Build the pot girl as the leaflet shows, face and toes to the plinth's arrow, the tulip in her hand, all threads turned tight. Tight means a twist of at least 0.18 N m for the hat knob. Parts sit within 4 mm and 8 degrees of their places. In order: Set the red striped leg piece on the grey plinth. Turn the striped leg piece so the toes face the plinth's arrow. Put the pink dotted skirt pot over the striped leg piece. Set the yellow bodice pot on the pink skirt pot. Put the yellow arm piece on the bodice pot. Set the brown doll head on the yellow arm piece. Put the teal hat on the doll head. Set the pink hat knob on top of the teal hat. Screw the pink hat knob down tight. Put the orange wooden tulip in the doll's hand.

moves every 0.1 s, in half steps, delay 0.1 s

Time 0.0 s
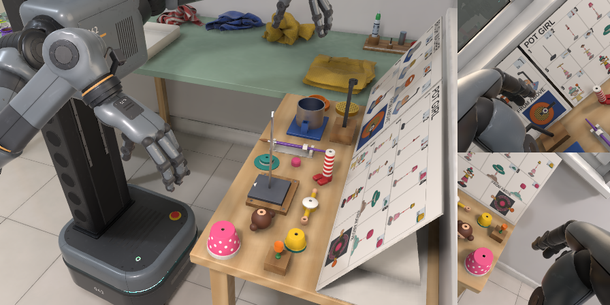C537 R463610389500600500588499453096t517487622i529606624m506607625r482607621e372620402 L540588489501600500411501547096t517513622i529394623m506393625r482393621e507582582

hold
B505500500
B518500500
B531500501
B535500501
B529500501
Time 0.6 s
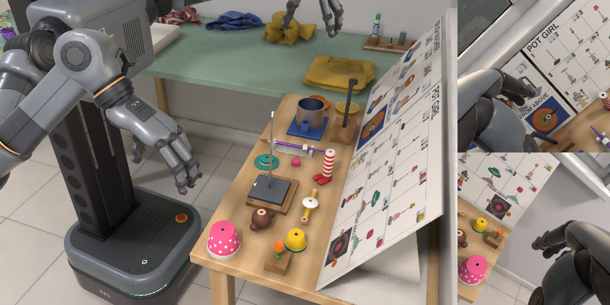C537 R471610385501600499588499453096t517487622i529606624m506607625r482607621e378620399 L548587485501600499411501546096t517513622i529394623m506393625r482393621e514582579

B515500501
hold
hold
hold
hold
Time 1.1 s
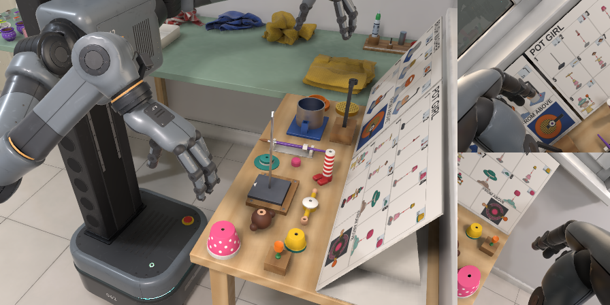C537 R476609383501600499588499453096t517487622i529606623m506607625r482607621e386620395 L553587483501600499411501546096t517513622i529394623m506393625r482393621e520582575

hold
hold
hold
hold
hold
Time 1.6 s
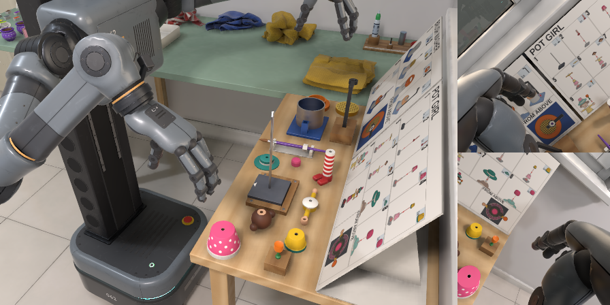C537 R477610382501600500588499453096t517487622i529606623m506607625r482607621e386620395 L553588483501600500411501546096t517513622i529394623m506393625r482393621e520582575

hold
Lr500501500
Lr502518501
Lr504547491
Lr505562462
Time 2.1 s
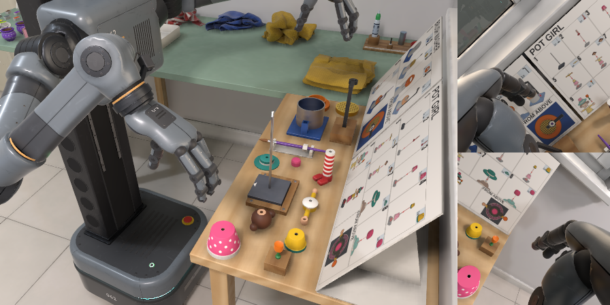C537 R477610382500600500588499453096t517487622i529606623m506607625r482607621e385620395 L553588483501600500411501546096t517513622i529394623m506393625r483405622e520582575

L500500500r503544447
hold
hold
Lr500500495
L500502500t500498501i500502501m500502500
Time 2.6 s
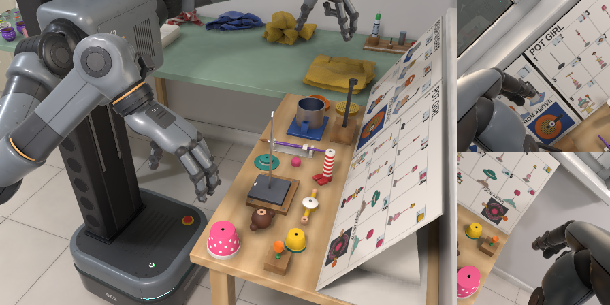C537 R477610382500600500588499453096t517487622i529606623m506607625r482607621e386620395 L553588483501600500411501546096t517513622i529394623m506393625r487460569e520582575

L502516490497498503500t500493502i499507501m500508500
L504536480493494504500t500489502i499511501m500512500
L510564466488492505500t500489501i499512500m500512500
L512586454484488506500t500488500i499511500m500512500
L512600445480486508500t500490500i499512500m500512500
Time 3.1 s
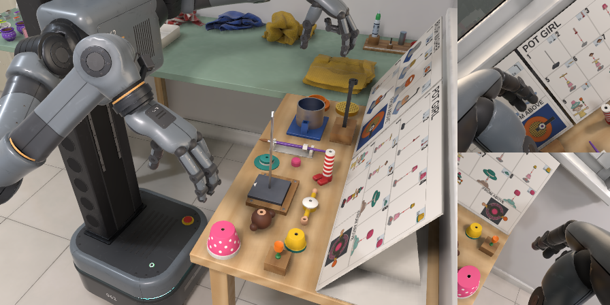C537 R477610382500600500588499453096t517487622i529606623m506607625r482607621e386620395 L555601475497600492409500540074t517499624i528409625m506408625r487460567e521590573

L512606442480486508500t500489500i499512500m500512500
L512610442480486508500t500489500i499510500m500511500
L512608442479484506500t500491500i500505500m500505500e494558481
L514604444477484505500t500498500i500503500m500503500
L512596448480486505500t500498500i500501500
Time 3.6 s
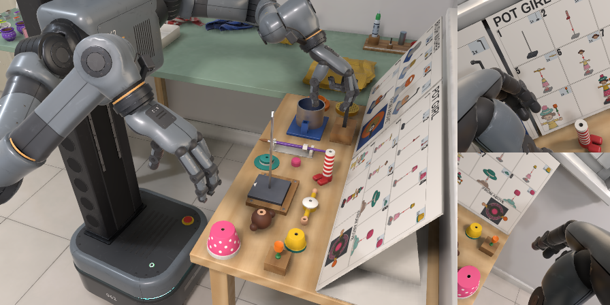C537 R477610382500600500588499453096t517487622i529606623m506607625r482607621e386620395 L558628460492596474404500529047t517485624i526422625m506422625r487460567e520603569

L507574461484490504500t500496499i500504499m500504499r500500499
L507550475489494502500t500499500i500501500m500501500
L505526487493496501500t500499500i500499500
hold
Li500499500
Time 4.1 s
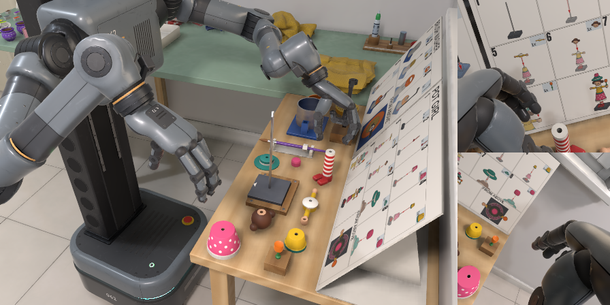C537 R477610382500600500588499453096t517487622i529606623m506607625r482607621e386620395 L560643452492593464403500522044t517483624i526423625m506423625r487460566e518614564

hold
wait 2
L496510490
L495522480
L495526477
L494526479t500497500i500503500m500503500
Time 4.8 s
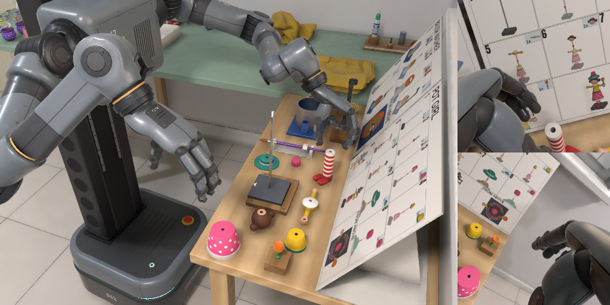C537 R477610382500600500588499453096t517487622i529606623m506607625r482607621e386620395 L559646450492593464403500522044t517483624i526423625m506423625r487460566e518615562

L495524483t500495500i500505500m500505500
L496520487t500495500m500505500
L498520491t500495500i500505500m500505500
L498518491t500496500i500505500m500504500
L499510496501500499500t500498500i500501500m500501500
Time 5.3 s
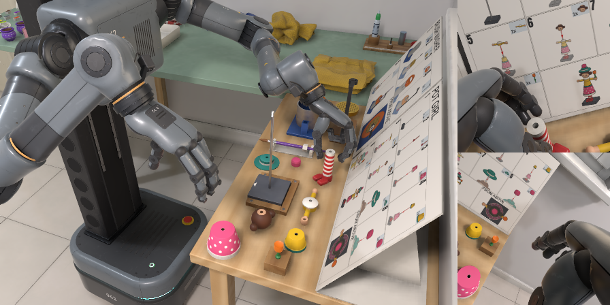C537 R477610382500600500588499453096t517487622i529606623m506607625r482607621e386620395 L558652446492593464403500522031t517477624i526429625m506430625r487460566e517618558

Lt500494499i500502500m500503499r500500499
Lt500498500i500501500m500501500r500500501
Lt500494498i500504499m500503499r500500499
L500500500t499501500i500501500m500500501r500500501
Lt499499500i500502500m500502500
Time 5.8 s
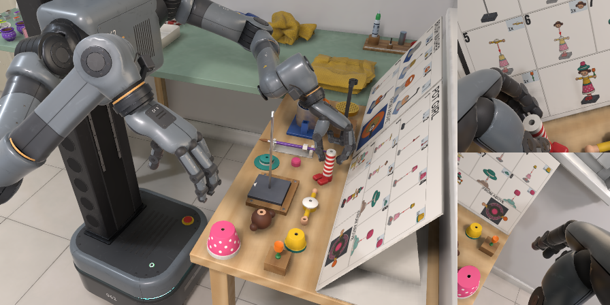C537 R477610382500600500588499453096t517487622i529606623m506607625r482607621e386620395 L558653445492593464403501522022t517472623i525433624m506433624r487460566e516618557

L500502500t500499501i500503501m500504501
Lt500497500i500504500m500505500
Lt500496500i500505500m500505500
L501500499t500496500i499505500m500506500
Lt500501500i500505500m500501500
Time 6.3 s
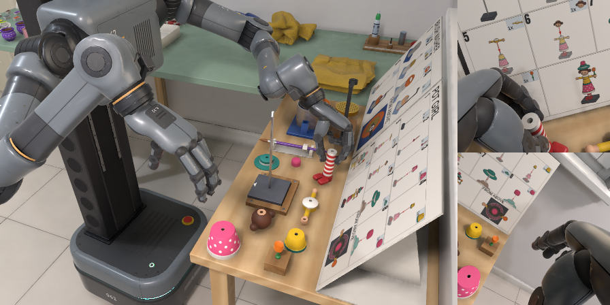C537 R477610382500600500588499453096t517487622i529606623m506607625r482607621e386620395 L558653445492593464403501522015t517470624i525438625m506438625r487460567e516619557

L500500500i499505500
Lt500496499i500501499m500503498
Lt501489498i500502499m500506498r500500498
Lt501487497i500502499r500500497
Lt501489497i500504499r500500497
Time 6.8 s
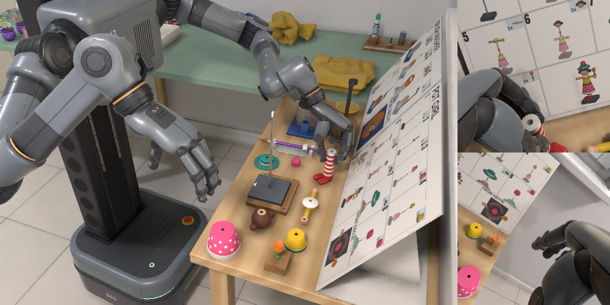C537 R477610382500600500588499453096t517487622i529606623m506607625r482607621e386620395 L558653445492593464403501522013t517470624i525441625m506439625r487460566e516619557

Lm500506498r500500497
Lm500507497r500500497
Lr500500497
L500496500r500500497
L497480500500506500500t501489497r500500497e507484505
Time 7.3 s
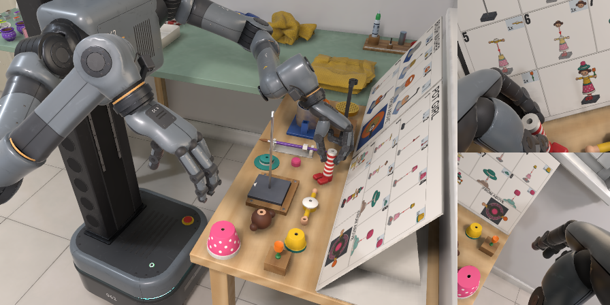C537 R477610382500600500588499453096t517487622i529606623m506607625r482607621e386620395 L558653445492593464403501522013t517469623i525441625m506439625r487460561e516619557

L493456501499512499500i500505498
L479428501499522499500m500507497r500499498
L462406500500530500500
L450392499500532497500t501488497m500508497r500499499
L443392501500532497500t501487497r500499499e514450512
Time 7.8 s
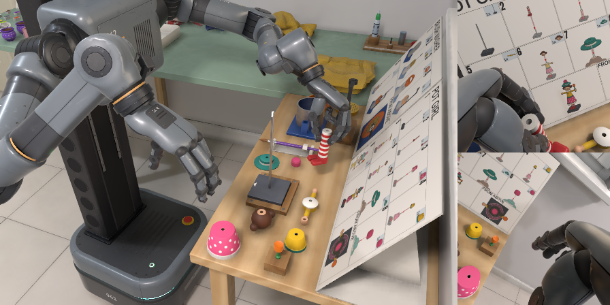C537 R477610382500600500588499453096t517487622i529606623m506607625r482607621e386620395 L552635445487593465408502540013t517469623i525441624m506439625r487459558e519612560

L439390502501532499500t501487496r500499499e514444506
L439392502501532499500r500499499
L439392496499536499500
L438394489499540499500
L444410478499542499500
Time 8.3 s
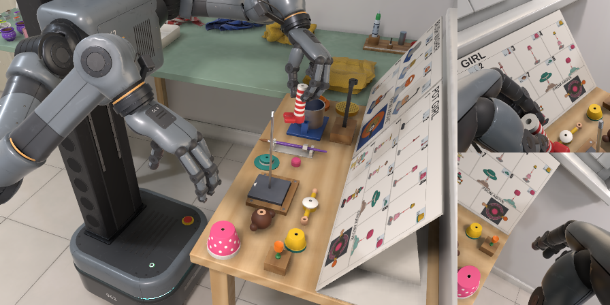C537 R477610382500600500588499453096t517487622i529606623m506607625r482607621e386620395 L535605444479593470426504567012t517469623i525441624m506439625r486458556e522599561

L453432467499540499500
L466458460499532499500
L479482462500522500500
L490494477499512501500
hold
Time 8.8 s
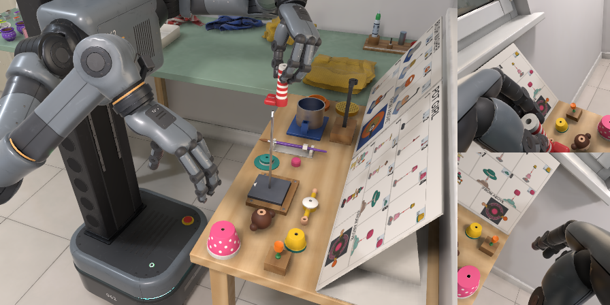C537 R477610382500600500588499453096t517487622i529606623m506607625r482607621e386620395 L525592435472593477448505585012t517469623i525441624m506439625r486458556e522591550

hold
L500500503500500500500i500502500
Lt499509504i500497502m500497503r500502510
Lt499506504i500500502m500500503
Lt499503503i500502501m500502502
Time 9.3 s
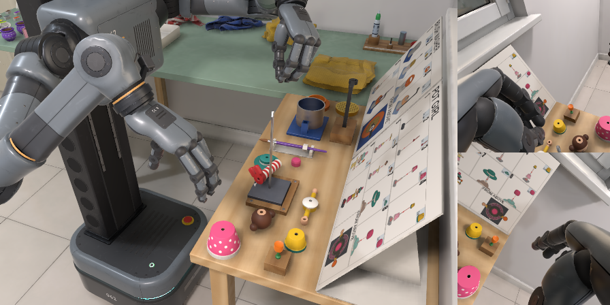C537 R477610382500600500588499453096t517487622i529606623m506607625r482607621e386620395 L525592435472593477449506586001t517462622i524444624m506445624r487459562e522592549

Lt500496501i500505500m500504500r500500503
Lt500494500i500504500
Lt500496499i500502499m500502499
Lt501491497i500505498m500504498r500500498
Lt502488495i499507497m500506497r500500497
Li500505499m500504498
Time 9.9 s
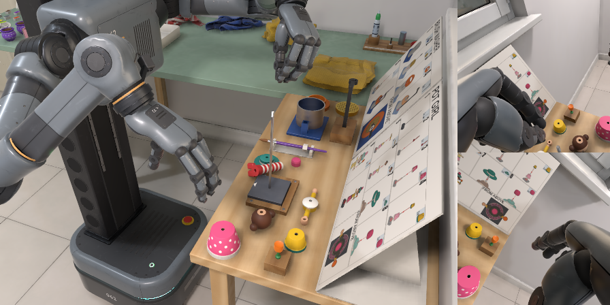C537 R477610382500600500588499453096t517487622i529606623m506607625r482607621e386620395 L525592435472593477449506586000t517459623i524448624m506449624r487460566e522592549

Lt501502501i501492503m500506494
Lt500521504i503473504m500513476r500500501
Lt497541502i504459501m500510461r500500502
Lt497547498i504461497m500500460r500500502
Lt501534496m500494477r500500502
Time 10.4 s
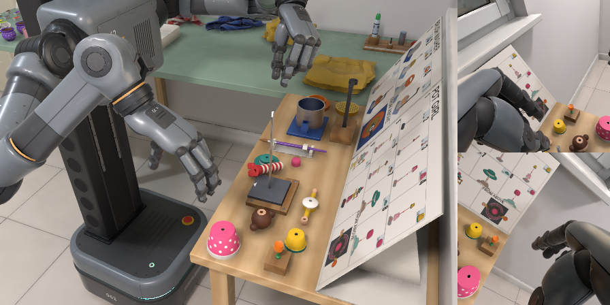C537 R477610382500600500588499453096t517487622i529606623m506607625r482607621e386620395 L525592435472593477449506586018t516477627i526424629m506463599r487460565e522592549

Lt502519496i502484496
Lm500498498
hold
hold
L500520508496500504500t500495501i499506501
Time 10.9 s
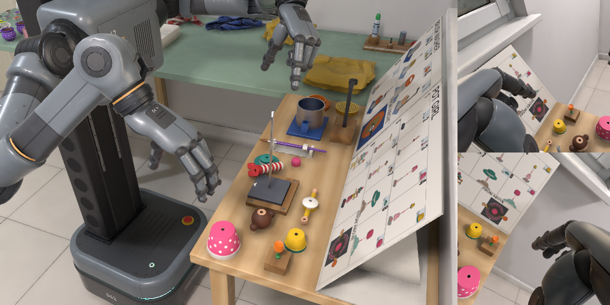C537 R477610382500600500588499453096t517487622i529606623m506607625r482607621e386620395 L525592435472593477449506586070t517512622i529395624m506456575r487460567e522592549

L502546517491500508500t500489501i499512501
L506578530485498511500t500489501i499511500
L506604538481498515500t500488501i499511500
L507618543478498518500t500486500i499512500
L507622546478498520500t500487500i499513500
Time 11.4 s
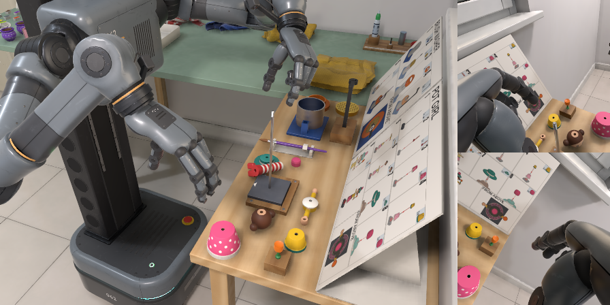C537 R477610382500600500588499453096t517487622i529606623m506607625r482607621e386620395 L526608441465588468448510585051t517500623i528409625m506456575r487460567e521606561

L505624544478496520500t500489500i499512500
L505626544478496520500t500489500i499510500e447570573
L505620541479496522500i500505500
L505610538482494519500t500503500i500501500
L503584530487496515500t500499499i500506499m500500499r500500499
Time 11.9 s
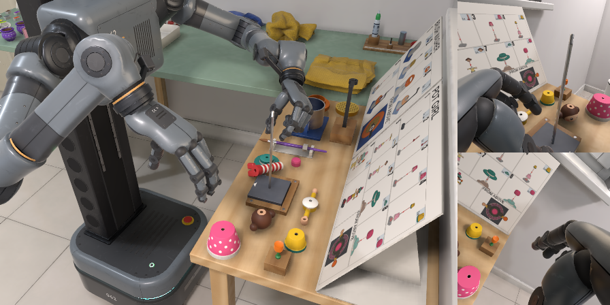C537 R477610382500600500588499453096t517487622i529606623m506607625r482607621e386620395 L527642453451571449442517580024t517482624i526426625m506456575r487460567e508627581

L502554520491498508500t499500500i500502500m500501500r500500499
L502526509496498504500t500495500m500501500r500501500
Lt500496500i500503500r500500499
L500500500t500498500i500499500r500500501
Lm500499500
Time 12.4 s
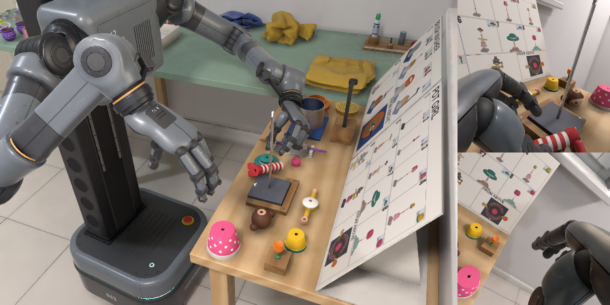C537 R477610382500600500588499453096t517487622i529606623m506607625r482607621e386620395 L527655457448563443439519577020t517480623i526430625m506457575r487460566e501633586

L499502499r500500501
L492512491500502500500
L485522484
L481526479500502500500
L481526479500504497500t500497500i500502500
L485520484
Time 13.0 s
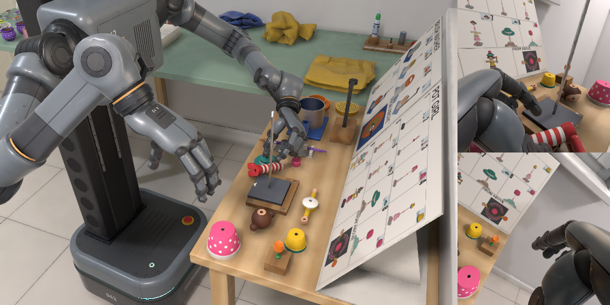C537 R477610382500600500588499453096t517487622i529606623m506607625r482607621e386620395 L525659454447563444440519578021t517480623i526428625m506456575r487460567e501635584

L486516488t501493499i500506499m500500498r500500498
L486514488t500501500i500499500m500501500r500500499
L489512488t500497500i500503500m500501500
L493506493t500501501i500500501m500500501r500500501
Lt500497500i500503500
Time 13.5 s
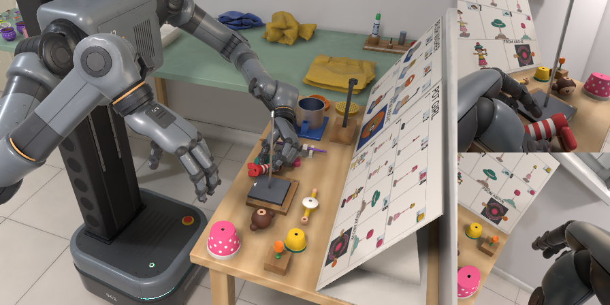C537 R477610382500600500588499453096t517487622i529606623m506607625r482607621e386620395 L521664450447564444441519579015t517475623i525431625m506457575r487460566e500638580

Lt500501500i500499500
L500502500i500499500
Lt500498500i500502500
L500504500t500495500i500504500
Li500505500
Lt500496500i500505500
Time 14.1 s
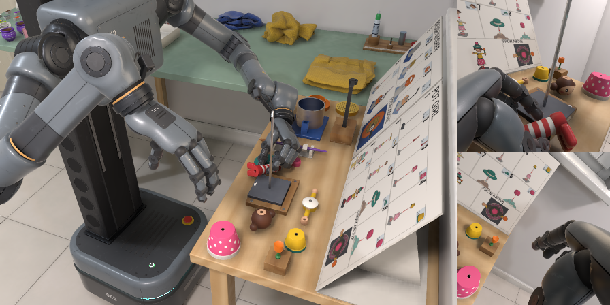C537 R477610382500600500588499453096t517487622i529606623m506607625r482607621e386620395 L521664450447564444441520578010t517472624i525435625m506456575r487460566e500638580

Lt500496500i500505500
Lt500498499i500502499
Lt501493498i500506498m500500498r500500499
L497502500t501489497i499510496m500500497r500500497
L493486498505502493500t501489497i499511496m500500497
L485462498511504482500t501489497m500500497r500500497
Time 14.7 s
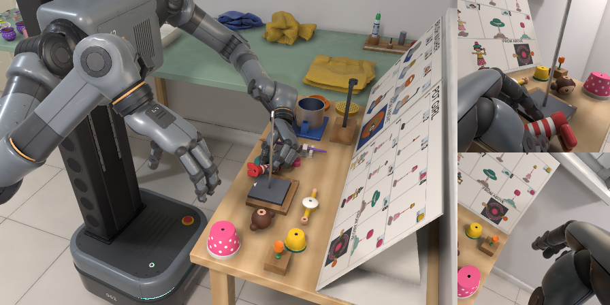C537 R477610382500600500588499453096t517487622i529606623m506607625r482607621e386620395 L520664450448565445441519579006t517470623i525438624m506456573r487460564e500638580

L473428495518508470500t502493498i500506498m500500497r500500497
L466404493526508457500t503494499i500505499m500500497r500500497
L465390491529508449500t503493498i500506498m500500497r500500497
L466386490532508446500t502492498i499508498m500500497r500500497
L469390490533506445500t502490497i499510497m500500497
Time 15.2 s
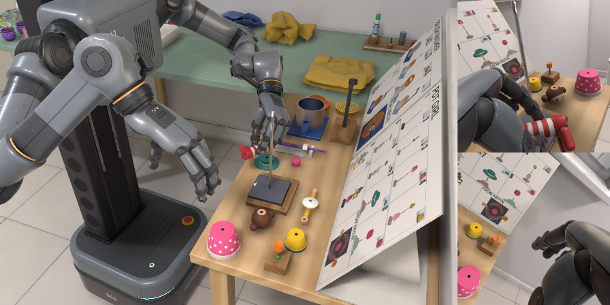C537 R477610382500600500588499453096t517487622i529606623m506607625r482607621e386620395 L514644449469587462453521586006t516470623i525437624m506456568r487460560e508630576

L471394486535504443500t502489497i499511497m500500497r500499498
L477402483535502443500m500500497
L481410479535502443500m500499498r500499499
L488422475535500443500r500499499
L496432472533498445500
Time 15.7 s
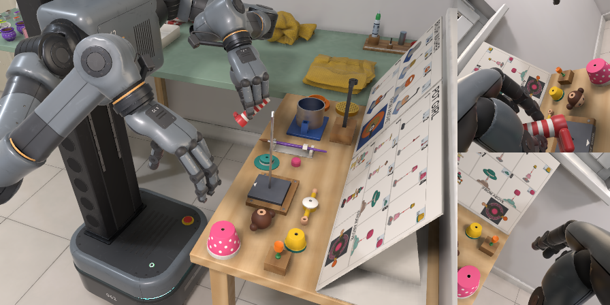C537 R477610382500600500588499453096t517487622i529606623m506607625r482607621e386620395 L509617446519598493465513593006t516469623i525438625m506456564r487459557e521605552

L503442465533498445500t503491498i499509497r500499499
L512454459532498443500t503492498i499508497
L519468455529496446500t503491498i499509497
L526482454525496450500t503490498i499510497
L526492463517498462500t503489497
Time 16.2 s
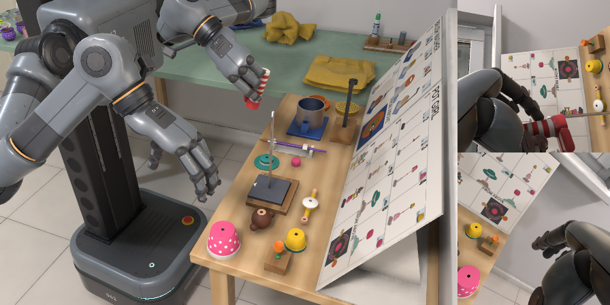C537 R477610382500600500588499453096t517487622i529606623m506607625r482607621e386620395 L512601436566572522466502594006t516469623i525438625m506455564r486457556e516581527

L519498474511500476500
L512500486506502489500t503491498i499509497
Lt503495499i500506498
Lt503496499i500505498m500500501r500500501
Lm500501502r500500502
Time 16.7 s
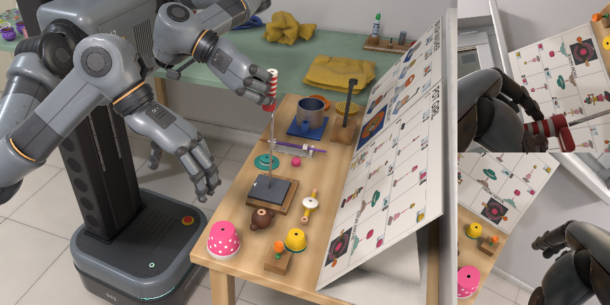C537 R477610382500600500588499453096t517487622i529606623m506607625r482607621e386620395 L517599431578554530465499594007t517470623i525438625m506455564r486457556e512577520

L501500501499500499500t501495499
L503500503494498497500i500504499m500500502r500501502
L507500505492498497500
L508502506492498497500e504498507
L508502506492496497500e503496506
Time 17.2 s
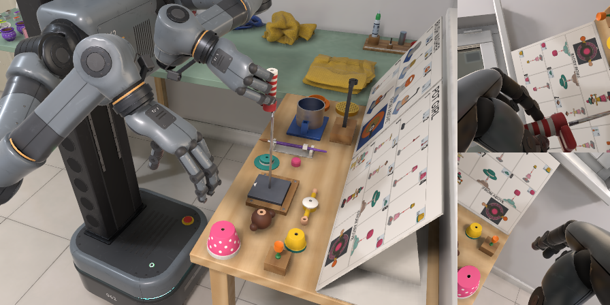C537 R477610382500600500588499453096t517487622i529606623m506607625r482607621e386620395 L518599431579554528465503594007t517470623i525437625m506455566r487458559e513577521

L503504503494498497500
L500508500
L500510500
L501510501
L500510500
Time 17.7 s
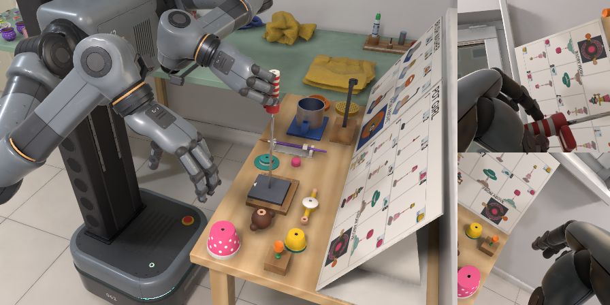C537 R477610382500600500588499453096t517487622i529606623m506607625r482607621e386620395 L519601432580554527463507593007t517470623i525437625m506455566r487458559e513577522

L500510500
L500510500
L500510500
hold
hold
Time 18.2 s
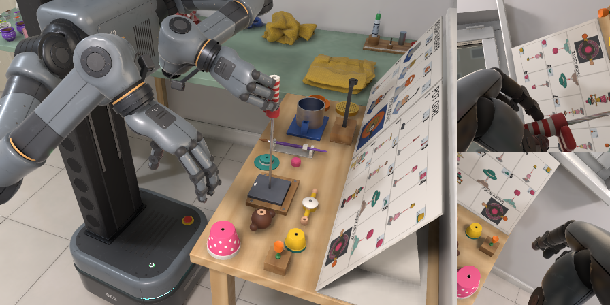C537 R477610382500600500588499453096t517487622i529606623m506607625r482607621e386620395 L519604432580554527463507593007t517470623i525437625m506455566r487458559e514579522

hold
L499514501
L499530501501500501500
L500540500
L501544499
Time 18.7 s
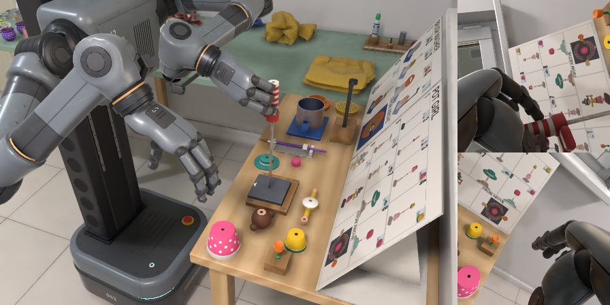C537 R477610382500600500588499453096t517487622i529606623m506607625r482607621e386620395 L519607432580554527464507593007t517470623i525437625m506455566r487458559e514580522

L500554500
L501562501e501524499
L501572501e500522497
L499576501e497528494
L499576501
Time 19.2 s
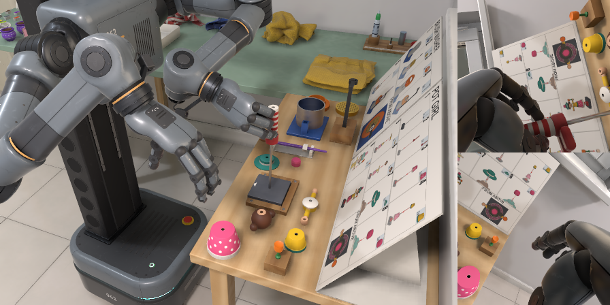C537 R477610382500600500588499453096t517487622i529606623m506607625r482607621e385620395 L519623432580554528464506593007t517470623i525437625m506455566r487458559e514586521

L500576500
L500578500
L500576500
L500570500
L499562501e492524494
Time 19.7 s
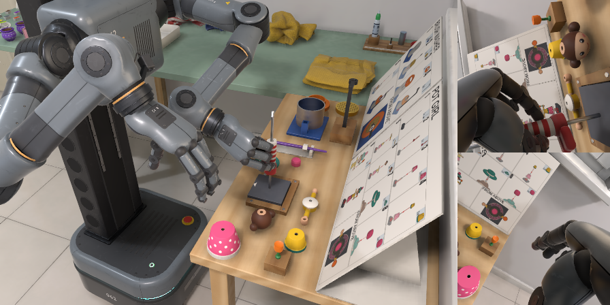C537 R477610382500600500588499453096t517487622i529606623m506607625r482607621e386620395 L519646432580554528464506593007t517470623i525437625m506455566r487458559e511599519

L499544501
L500526500t501497499i500504499
L500512500t500499500i500501500
L500506500t500501500i500499500
Lt500501500i500499500
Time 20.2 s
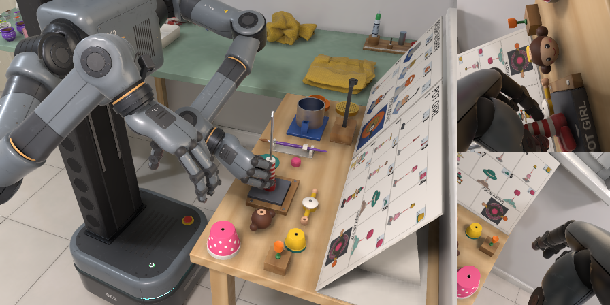C537 R477610382500600500588499453096t517487622i529606623m506607625r482607621e386620395 L519655432580554527464506593008t517470623i525437625m506455566r487458559e510602519

Lt500502500i500498500
Lt500503500i500497500
Lt500506500i500494500m500500501r500500501
Lt500507500i500494500m500501505r500501504
Lm500500505r500501505
Li500498500m500500505r500501505
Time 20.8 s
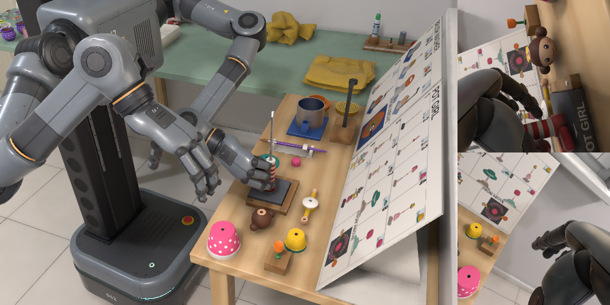C537 R477610382500600500588499453096t517487622i529606623m506607625r482607621e386620395 L519655432580554527464506593017t517477624i526430625m506456568r487459560e510602519

Li500499500m500500504r500500504
L503500503504506502500
L507500505507514505500
L508500506507526507500m500500501
L508500506505538506500r500500501
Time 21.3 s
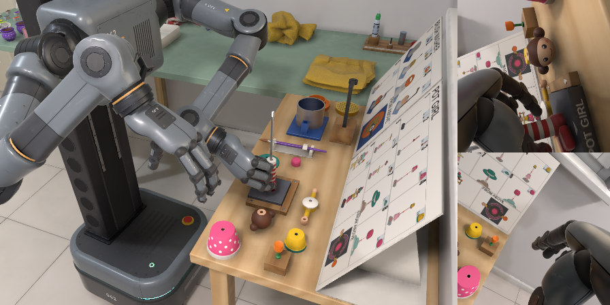C537 R477610382500600500588499453096t517487622i529606623m506607625r482607621e385620395 L520655432580554525469503595021t517479624i526428625m506456574r487460566e512601520

L507500507503546503500e533468559
L505502506501546501500t500499500i500501500e529466558
L505502506501538501500t500495500i499505500
L505502506500526503500
L504502504500516503500t500495500i499505500
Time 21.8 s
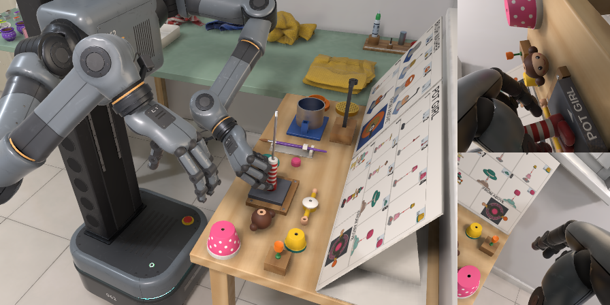C537 R477610382501600500588499453096t517487622i529606623m506607625r482607621e386620395 L520655432583555495506499600019t517478624i526430625m506456575r487459566e519594534

Lt500496500i499505500
Lt500496500i499505500
Lt500496500i499505500
Lt500501500i499506500
Lt500499500i500502500
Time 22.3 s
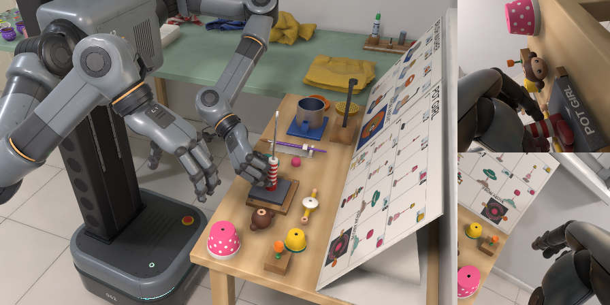C537 R477610382500600500588499453096t517487622i529606623m506607625r482607621e386620395 L520656432582556490513499599009t517472624i525438625m506456575r487459566e520593537

Lt501494499i500506498m500500499r500500499
Lt501489497i499509496m500500497r500500497
Lt501487497i499511496
L503500500500492500500i499511496m500500497r500500497
L503500500500480500500i499512496m500500497r500500497
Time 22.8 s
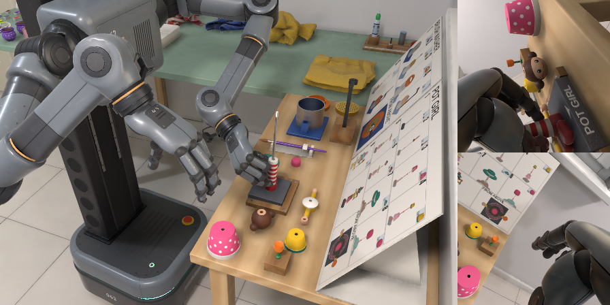C537 R477610382500600500588499453096t517487622i529606623m506607625r482607621e386620395 L520656432582556489513499599007t517471623i525439625m506456572r487459564e520593537

L504500496500464500500m500500497
L505498493500450500500m500500497r500500497
L505500493500440500500m500500497e462528426
L505500493501434499500t501491498i499511497m500500497r500499497e451530420
L506500495501432499500t501494499i500507498m500500497e442532420
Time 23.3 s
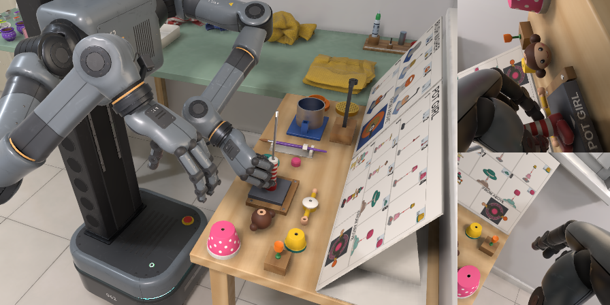C537 R477610382500600500588499453096t517487622i529606623m506607625r482607621e386620395 L521655432580556520476500597006t516470623i525439625m506456568r487459560e514599524

L504500496501432499500t501495499i500506498r500499499e435530424
L503500497501434499500
L504500499501440499500m500500501r500500501e430510436
L503500500499454499500t500493498i499508497e445488450
L501498501499468499500m500499500r500499500e459480462
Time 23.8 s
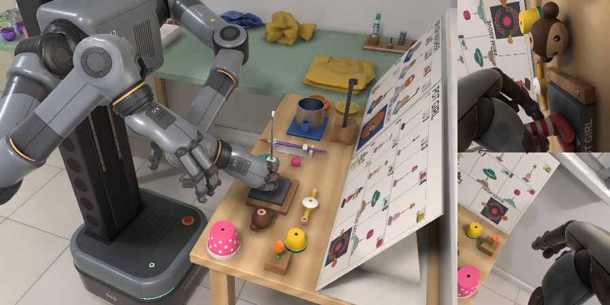C537 R477610382500600500588500453096t517487622i529606623m506607625r482607621e386620395 L521655432553556564423499564007t517470624i525438625m506456565r487458558e496605503

L503500503500484500500t500497499i500504499m500500499r500500499
L501502501t500501500i500501500e493490493
L501502501t500502500i500499500e501492499
Lt500503500i500499500e504496502
Lt500503500i500498500
